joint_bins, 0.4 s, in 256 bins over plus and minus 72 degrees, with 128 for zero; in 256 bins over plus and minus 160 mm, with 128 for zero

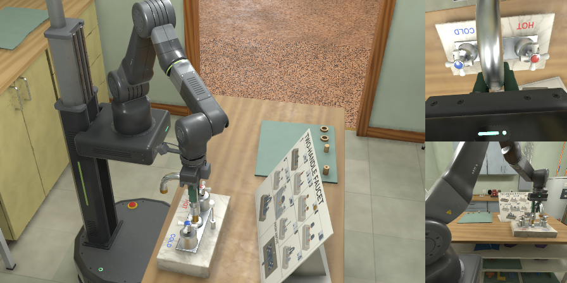R joints 46 43 67 0 70 -45, 420 -460 173, 0 0 -100, 1 100 0, 20. Torso joints 503. Base. Camera 710 -1483 1171, -18 77 -61, 98 22 0

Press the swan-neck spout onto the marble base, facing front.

128 131 131 128 122 128 1 128 128 128 128
